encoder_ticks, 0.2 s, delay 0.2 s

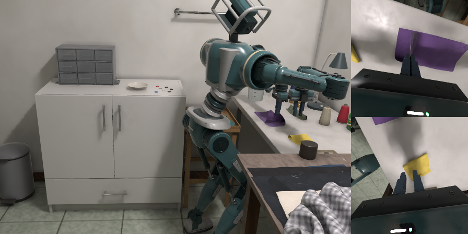R joints 84 65 -89 138 85 -89 1, 303 -221 891, 0 -1 -100, 95 -30 0, 19. L joints 90 9 -104 106 -94 76 83, 337 -34 834, 0 0 -100, 27 96 0, 2. Torso joints 346. Base. Camera -842 -1400 1416, 36 87 -35, 93 -37 4
3008,2787,1031,3623,3013,1034,2061,19,3067,2147,862,3258,974,2918,2991,2,346,0,0,2048

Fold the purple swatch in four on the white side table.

3006,2787,1029,3623,3010,1036,2061,19,3050,2051,825,3188,958,2926,3024,0,347,0,0,2048
